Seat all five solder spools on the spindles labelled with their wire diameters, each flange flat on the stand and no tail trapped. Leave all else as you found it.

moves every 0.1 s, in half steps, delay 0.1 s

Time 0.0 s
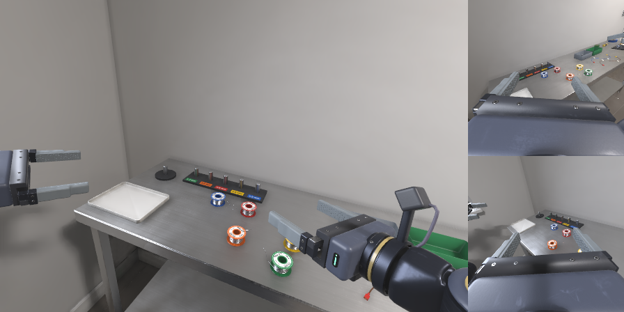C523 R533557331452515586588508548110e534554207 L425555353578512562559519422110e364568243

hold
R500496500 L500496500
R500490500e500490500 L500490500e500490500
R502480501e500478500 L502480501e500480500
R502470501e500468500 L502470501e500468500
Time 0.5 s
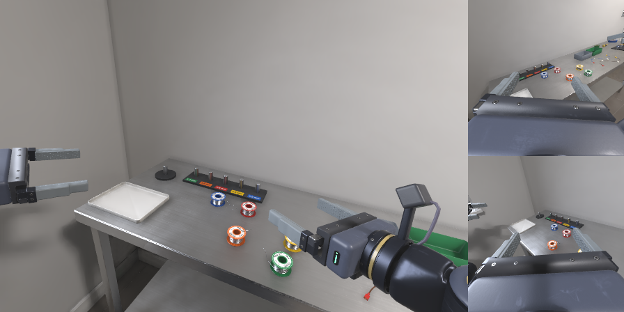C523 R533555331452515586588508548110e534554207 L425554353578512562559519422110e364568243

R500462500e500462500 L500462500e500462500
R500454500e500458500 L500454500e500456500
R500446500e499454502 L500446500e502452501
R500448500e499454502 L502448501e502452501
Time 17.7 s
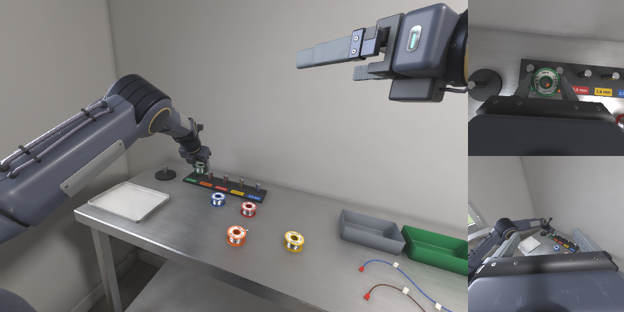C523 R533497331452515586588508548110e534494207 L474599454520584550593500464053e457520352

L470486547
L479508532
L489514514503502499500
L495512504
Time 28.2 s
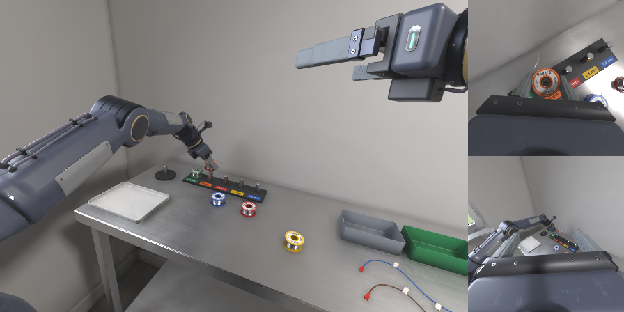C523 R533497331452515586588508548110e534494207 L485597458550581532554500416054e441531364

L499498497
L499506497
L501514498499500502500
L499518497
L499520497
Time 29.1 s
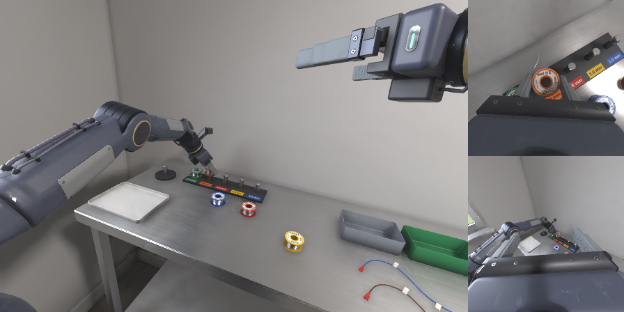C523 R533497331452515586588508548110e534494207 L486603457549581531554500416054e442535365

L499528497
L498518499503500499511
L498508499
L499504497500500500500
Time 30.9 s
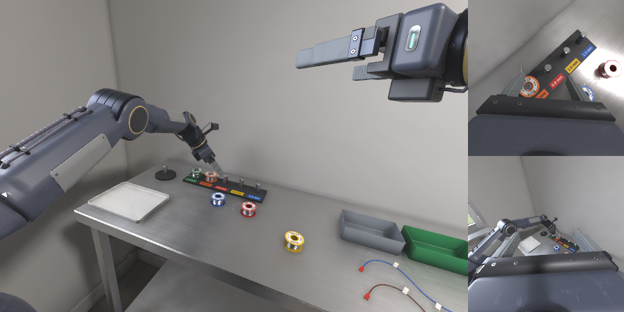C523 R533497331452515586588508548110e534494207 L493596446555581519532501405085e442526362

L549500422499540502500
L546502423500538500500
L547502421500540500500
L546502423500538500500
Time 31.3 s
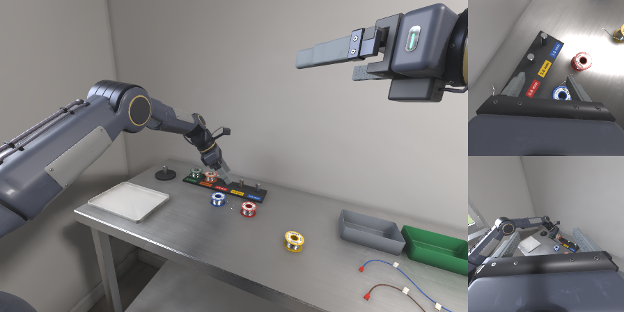C523 R533497331452515586588508548110e534494207 L504596430558582502503501400085e445521359

L546504423499538502500
L544502426497538501500
L538502432498534499500
L526502453500524500500
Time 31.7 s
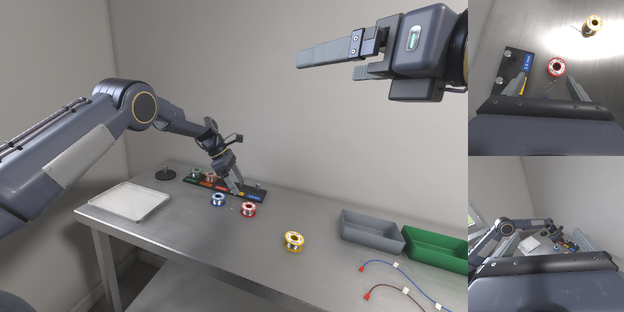C523 R533497331452515586588508548110e534494207 L514597414555582486475500403085e449520357

L516500470500514500500
L506498485500508500500
hold
hold
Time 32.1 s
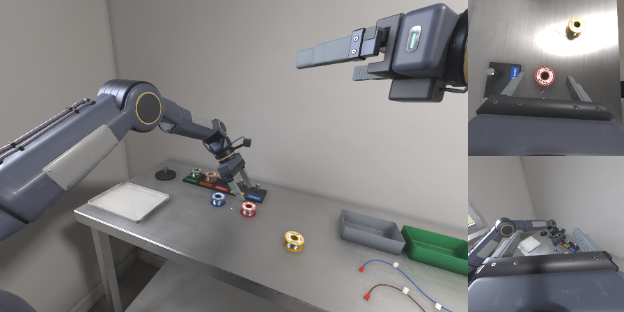C523 R533497331452515586588508548110e534494207 L519597407553582479463500407085e452520355

hold
hold
L504510498
L510522494500498500500
L518538492
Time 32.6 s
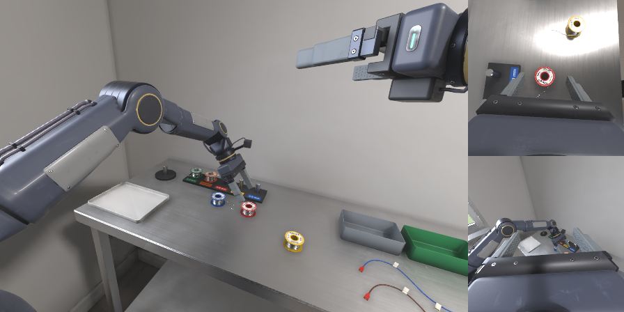C523 R533497331452515586588508548110e534494207 L519599407553582479463500407085e452521356

L521548492
L516550493e520530502
L508542495
L502534497
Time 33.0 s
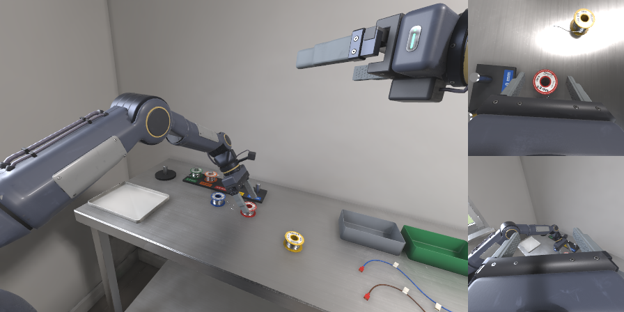C523 R533497331452515586588508548110e534494207 L523609405553582479463500407085e456527356

L498526499501498498460
L498514499501498498460
L498504496500500500460
L498498499500500500460
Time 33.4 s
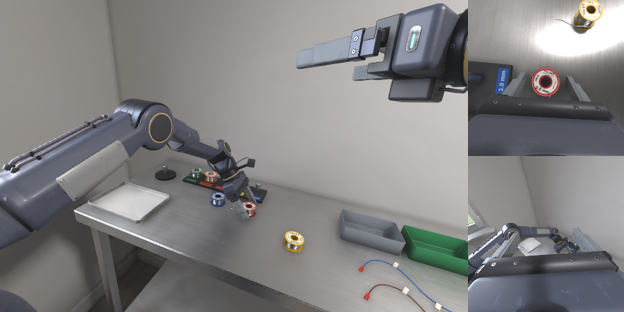C523 R533497331452515586588508548110e534494207 L524614405554582480464500407082e456529357

L498498499500500500460
L498498499500500500460
L498500499500500500490
L498500499500500500490
L497500498500500500490
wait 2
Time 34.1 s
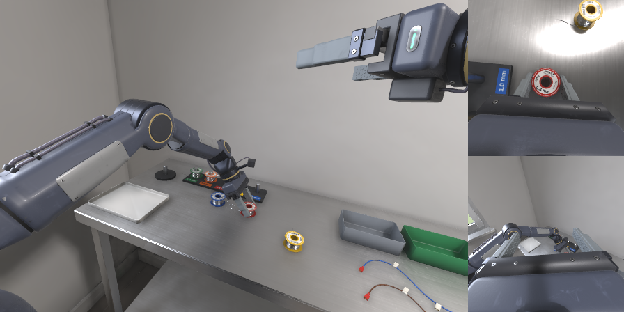C523 R533497331452515586588508548110e534494207 L524614405554582480464500407054e457530357

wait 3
L498484499
L496468502498498499500
L495446513500486500500
L488436523500472500500
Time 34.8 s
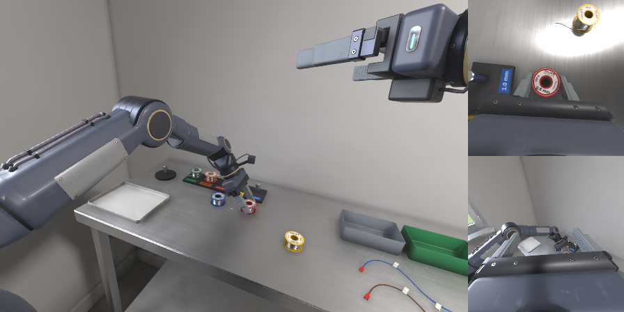C523 R533497331452515586588508548110e534494207 L523610406554582480466500406054e456528357

L485432533500466500500
L480440542500464500500
L475452550500464500500
L469464561500464500500
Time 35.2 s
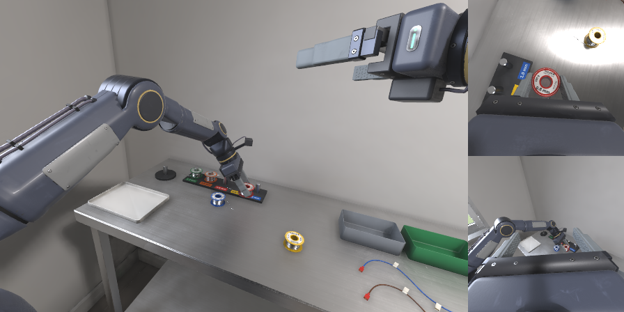C523 R533497331452515586588508548110e534494207 L521598412557582492487500401054e453519354

L466478568501464498500
L466488568503464499500
L466496566502464501500
L464498569500464500500
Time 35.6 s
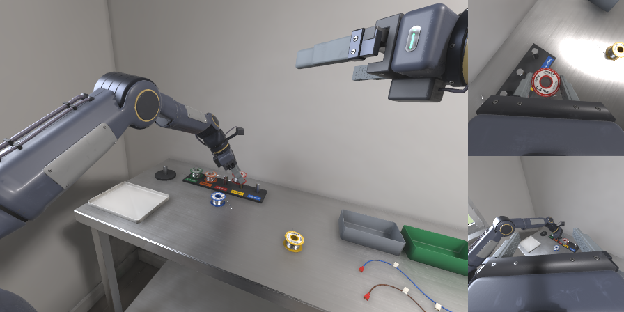C523 R533497331452515586588508548110e534494207 L515593426557582507513500401054e451518354

L464500569500464500500
L461498570500464500500
L463498566502466501500
L467502560502470501500
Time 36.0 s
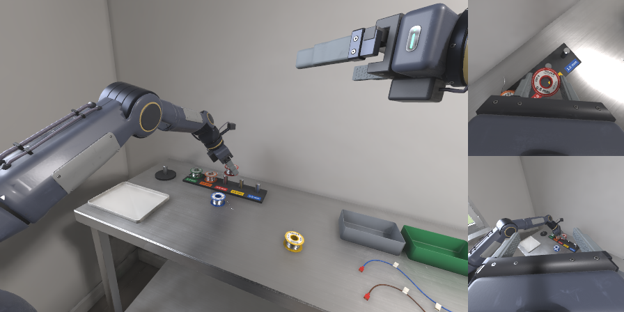C523 R533497331452515586588508548110e534494207 L506593443552582523542499409054e451523357

L477508542503478499500
L484516523501488498500
L492516509
L496512502500498500500
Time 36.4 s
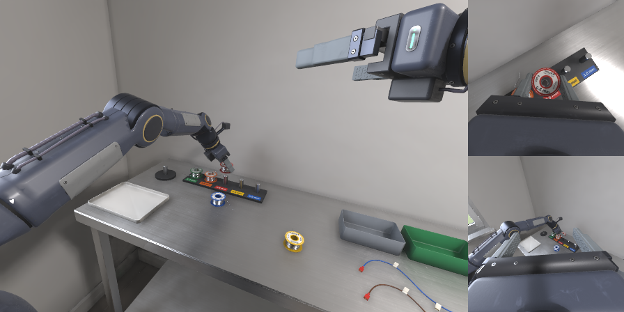C523 R533497331452515586588508548110e534494207 L502596451548582531554500416054e450529360

L498504499
hold
hold
hold
L499508497
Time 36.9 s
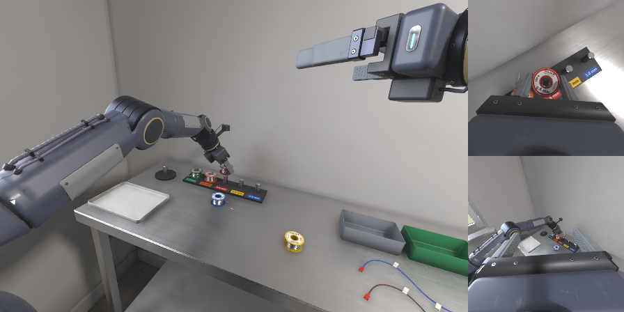C523 R533497331452515586588508548110e534494207 L502597451548582531554500416054e451530361

L500518496502502501500
L498526496
L499526497
L498534499
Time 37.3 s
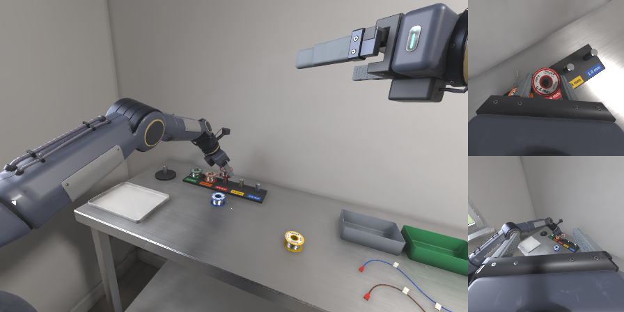C523 R533497331452515586588508548110e534494207 L502602451548582531553501415054e451531361

L498542499
L497538498501500498500
L499526497501500498511
L498514499
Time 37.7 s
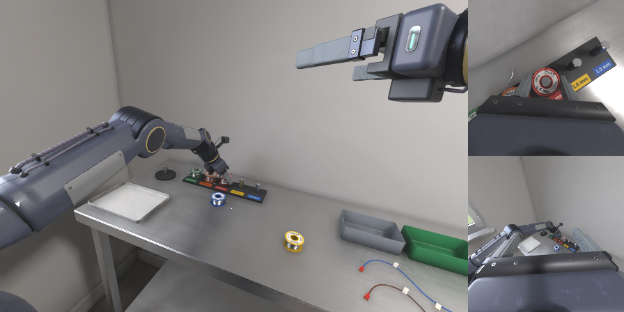C523 R533497331452515586588508548110e534494207 L502609451548582531553501415054e451535362

L498504499
hold
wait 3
R498506499498500499475 L498486499
R500516504497500498500 L497470498500500500540
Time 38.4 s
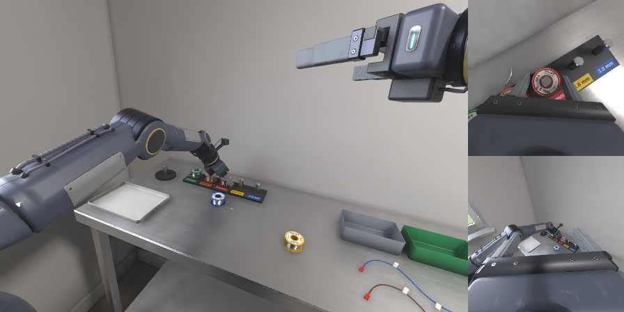C523 R533497331452515586588508548110e534494207 L502611451548582531553501415065e451537362

R505538515493500496500 L493452496500500500540
R510560522488500493500 L486444492500498500540
R514584531484500488500 L470440484501496498540e493436477
R516600535482502487500 L451440473502494497540
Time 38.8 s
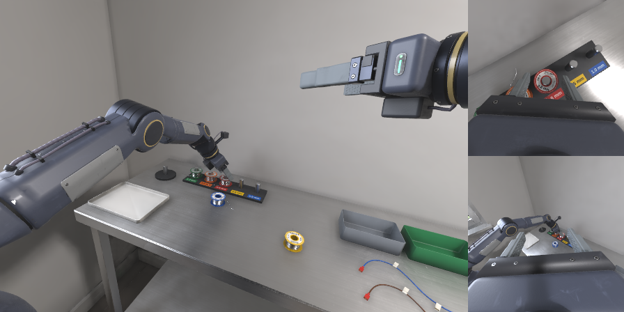C523 R535505334452521585588508547085e535492211 L501603450548582532554501416066e450530361

R517608538479502488500 L431448464502494497529
R517604538478502487500 L421458458502494497500
R519606539479502485500 L413466455502494497500
R520606537480502486500 L413472455502494497500
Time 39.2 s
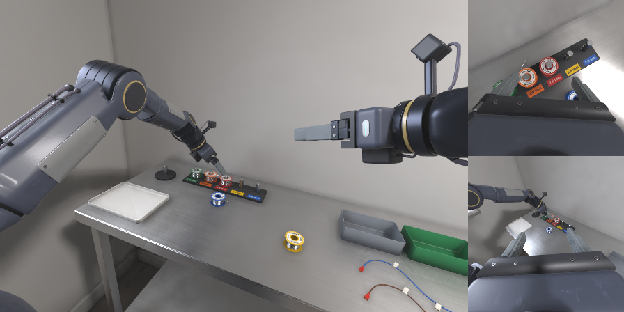C523 R538524342455535582589507546085e539485224 L490593445549580535557501418109e443511354

R520606537479500488500 L411474454502492497500
R520604537478500487500 L413472455500492496500
R520604537479502485500 L416474457500494496500
R520604537480502486500 L425478462501494498500
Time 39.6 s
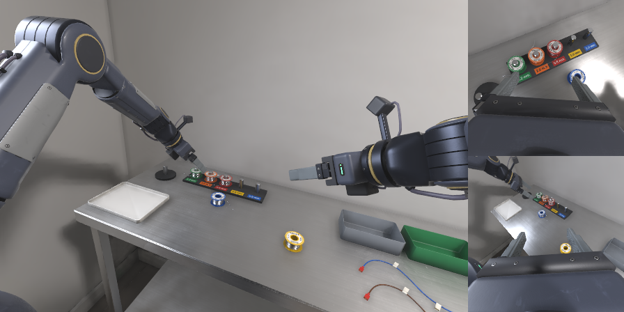C523 R542547350459552575589505545085e542479245 L472587435549578539562501421109e429498346

R520606537480502486500 L445482472
R523606537480502486500 L465488481500498500500
R523604537479502488500 L483494490
R521600536479502488500e501526619
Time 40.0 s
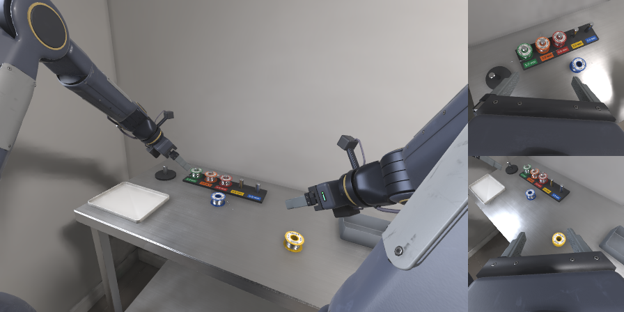C523 R547573360467568565590502544085e543478271 L457583428549577542565501424109e420491341

R518594532482502487500
R514578527486500489500
R511552516489500491500
R507528509494502494500
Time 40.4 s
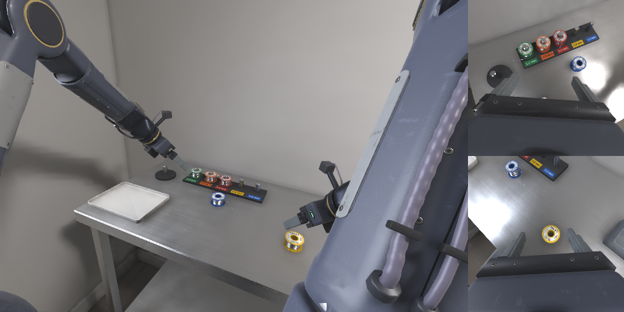C523 R552593367473579555590501543085e544485293 L457583428549577542565500424109e420491341

R502512504
hold
R498498499500500500500
L498500499
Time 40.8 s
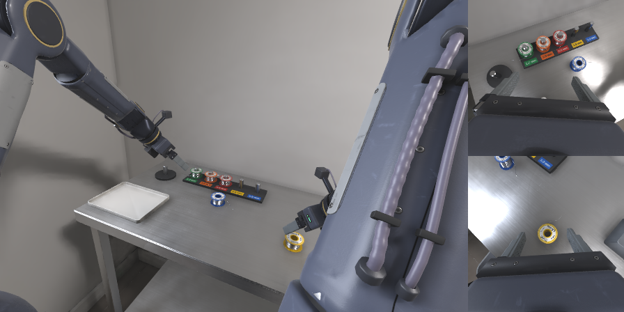C523 R553597369475581553591500542085e544487297 L457582428549577541565500424109e420491340

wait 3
R499498497 L499498497
hold
R500498496
R499498497
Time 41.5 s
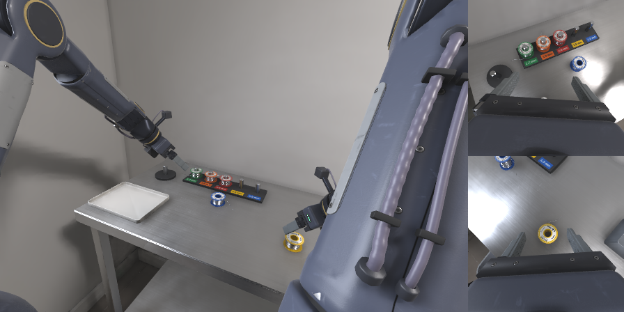C523 R552597369475581553591500542085e544486297 L456583428549577541565500424109e420491341

hold
hold
R498508503
R495522509
R493538517
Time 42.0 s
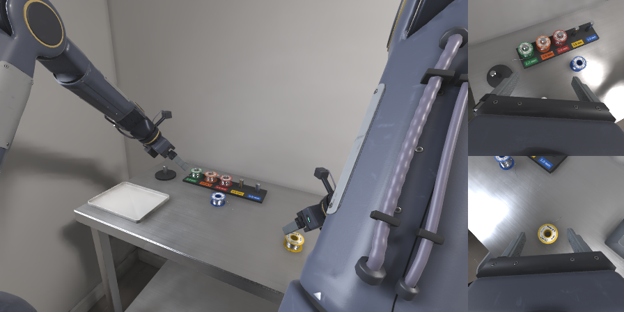C523 R552599369475581553590500543085e544487298 L456582428549577541565500424109e420491341

R492548521
R493548517
R496542507
R497532501
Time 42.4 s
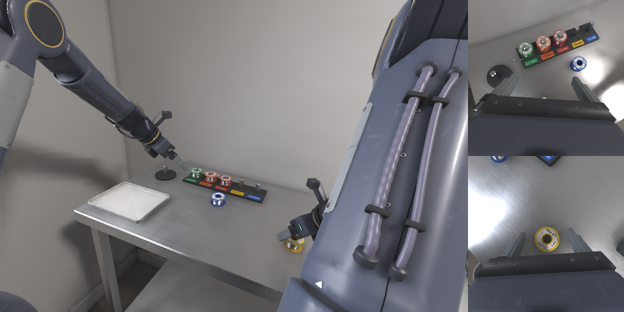C523 R551608373475581553591500542085e547493305 L456583428549577541565500424109e420491341

R499524497500500500460
R499514497500500500460
R499506497500500500460
R498500499
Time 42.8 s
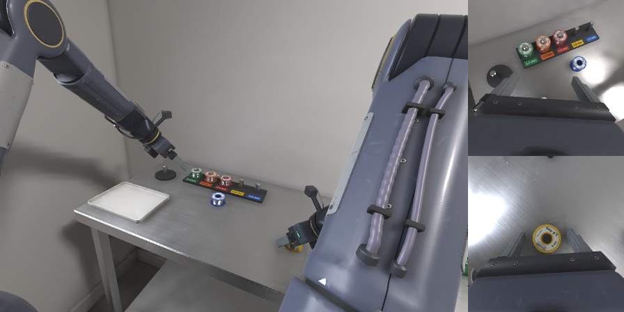C523 R551613373475581553591500542085e550496308 L456583428549577541565500424109e420491341

hold
R498498499500500500460
R499498497500500500460
R499498497500500500490
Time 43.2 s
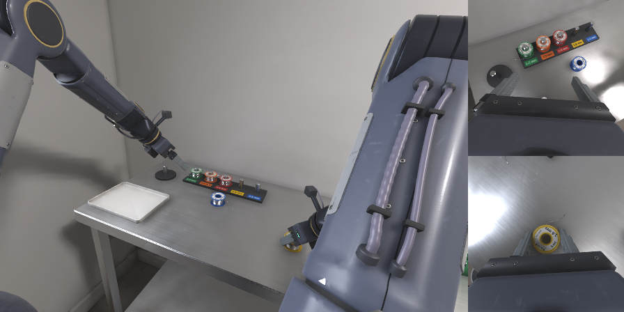C523 R551613373475581553591500542054e550497308 L456583428549577541565500424109e420491341

R499498497500500500490
R498498499500500500490
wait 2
R500484500
R498470503
R489460519
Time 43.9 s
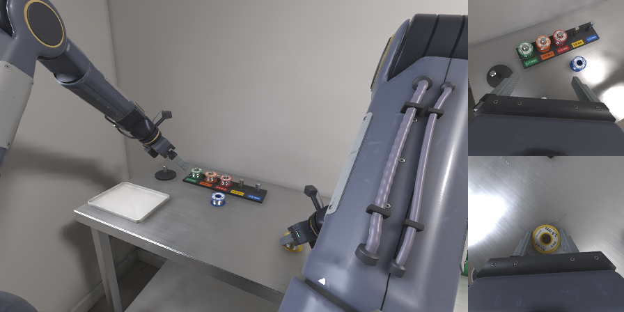C523 R551612373475581553591500543054e549496308 L457583428548577541565500424109e420491341

R478454541
R470448559500498500500
R463444571
R459444580
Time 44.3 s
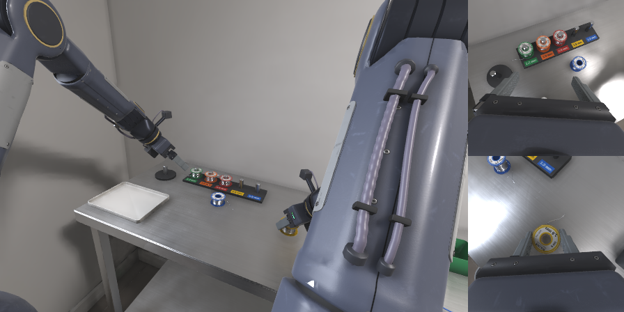C523 R547603381474581553590501543054e542492308 L456583428548577541565500424109e420491341

R456452586503498499500
R456466586
R453478591
R453490591500498500500
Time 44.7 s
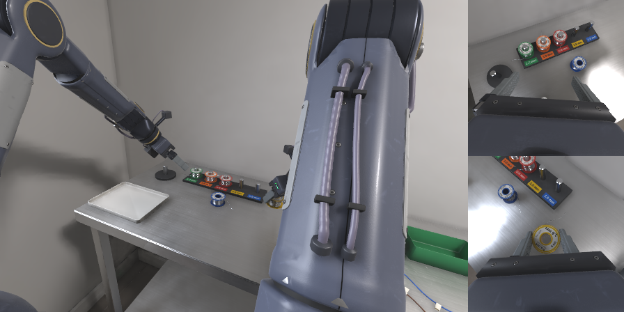C523 R538594399474581553590500544054e530494314 L456583428548577541565500424109e420491340

R453494591e449550558
R454496594
R451496594
R455498592503500499500
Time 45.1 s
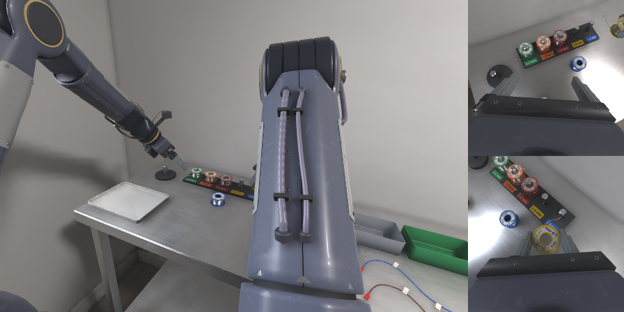C523 R529592417473581552589500545054e520503326 L456583428548577541565500424109e420491340

R456498590503498499500
R463498578
R467500567
R480508542502500501500
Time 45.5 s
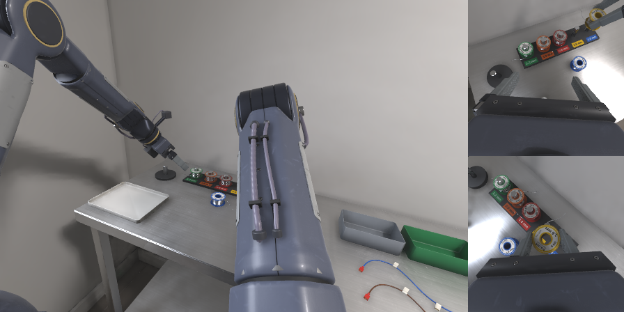C523 R518592439473581552589500546054e514519336 L456583428549577541565500424109e420491340

R488514523
R498514508
R499510502
R501506498
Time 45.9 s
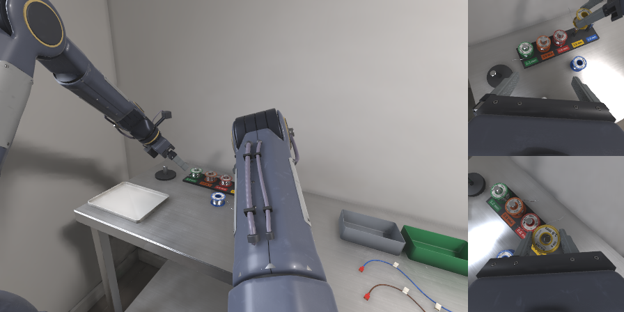C523 R515595445473581552589500546054e514528340 L456583428549577541565500424109e420491340

hold
hold
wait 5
R502506497
R502514497
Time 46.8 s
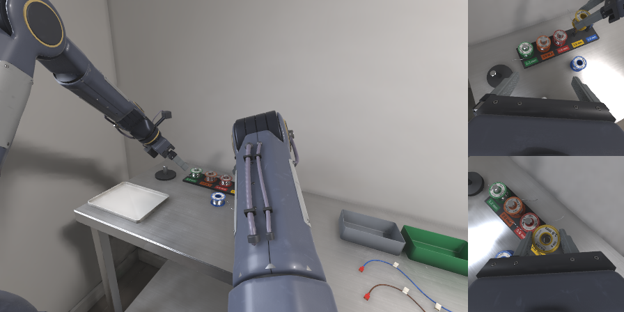C523 R515596446473581552589500546054e514529340 L456583428549577541565500424109e420491340

R502520497
R501520498
R502524497
R500528496
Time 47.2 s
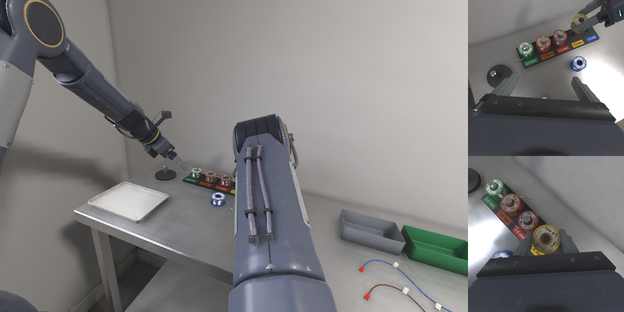C523 R515600446473581552589500546054e515531341 L456583428549577541565500424109e420491340

R500532496
R501536498
R499530497
R500520496500500500511
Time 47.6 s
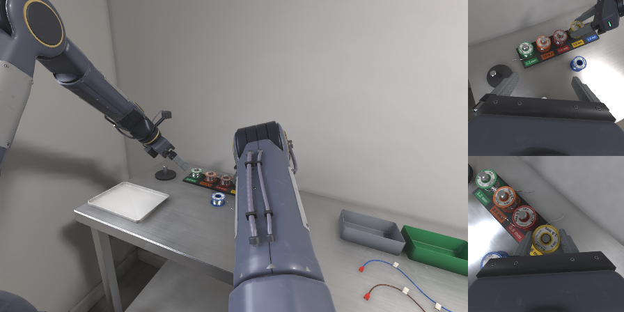C523 R515608446473581552589500546054e515534342 L456583428549577541565500424109e420491340

R502508497
hold
hold
R499500497
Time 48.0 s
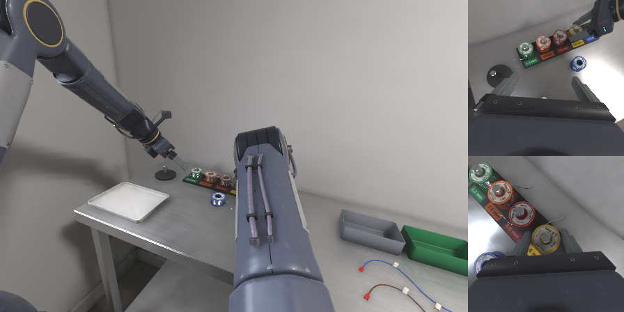C523 R515611445473581552589500546065e515536343 L456583428549577541565500424109e420491340

hold
hold
hold
hold
R502484497
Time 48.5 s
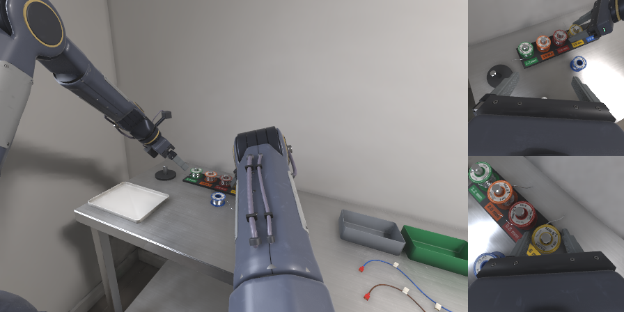C523 R515611446473581552589500546065e515536343 L456583428549577541565500424109e420491340

R500468496500500500520
R497452494498496499500
R492444486498488499500
R481444470497478498500
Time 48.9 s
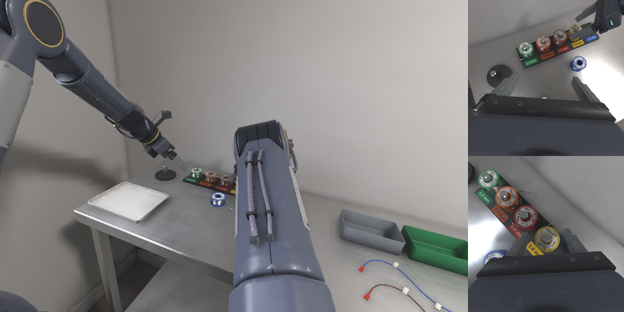C523 R515604445472582551588500548081e515533342 L456583428549577541565500424109e420491340

R470454452495470497500
R460470442496466495500e485456482
R455486434496466495500
R454498429495466497500
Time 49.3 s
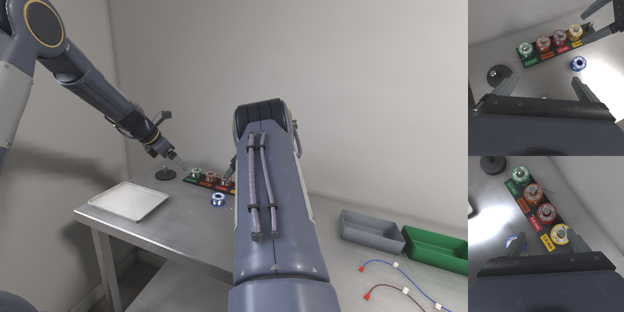C523 R508596435464584542575499566085e514523338 L456583428549577541565500424109e420491340

R459502432495466497500
R461504437495468497500
R464504444495472497500
R475502460497480498500
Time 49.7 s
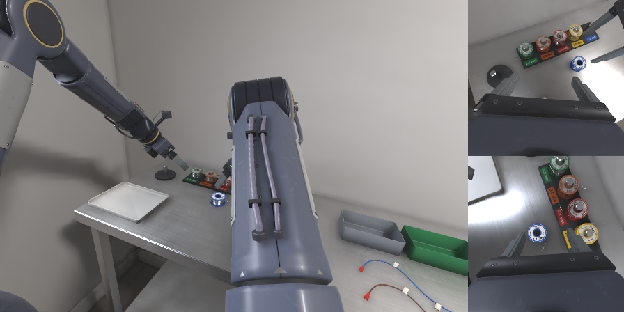C523 R499597421458586529557500582085e511514334 L456583428549577541565500424109e420491340

R488502477498488499500
R495500488
hold
hold
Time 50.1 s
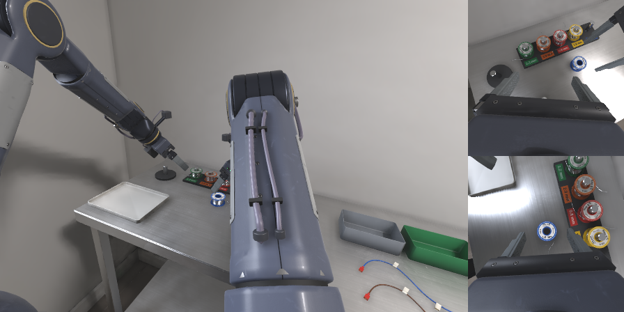C523 R496597417457586525551500586085e510512332 L456583428549577541565500424109e420491340

hold
R496510500
R491522504
R484538507501500498500
R482550508
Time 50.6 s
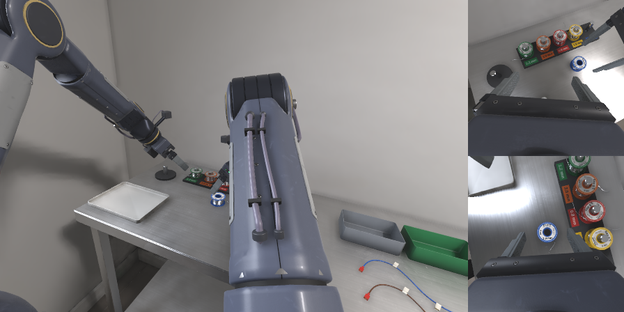C523 R495599418457587525551501586085e510514333 L456583428549577541565500424109e420491340

R484552504
R492544502
R498534499
R501524498500500500460
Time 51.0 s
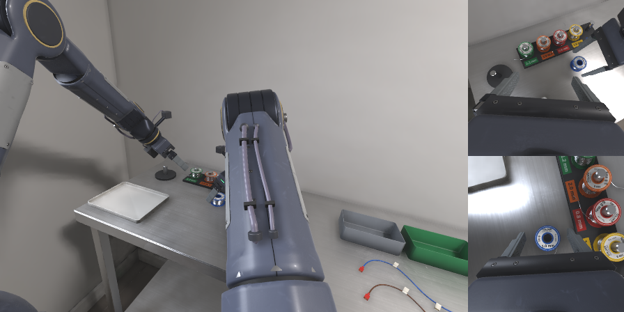C523 R492610419457587525551500586085e508520336 L456583428549577541565500424109e420491340

R501514498500500500460
R499504497500500500460
hold
R502498497500500500460
